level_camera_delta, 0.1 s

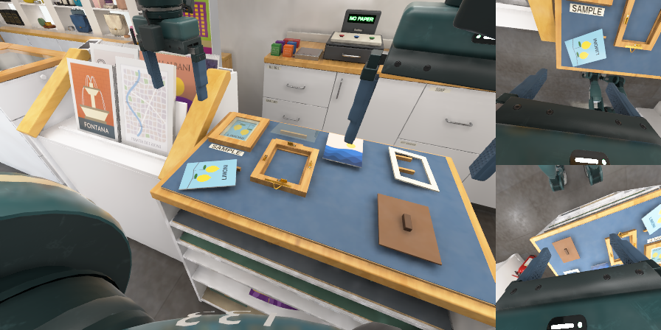R 174 140 188, 0 100 0, -87 0 50, 110. L -141 178 441, 0 100 0, 87 0 -50, 110. Base. Head 30 41. Camera 446, 0 66 75, 100 0 0

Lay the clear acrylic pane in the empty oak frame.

R500500500 L500500500 B504533510
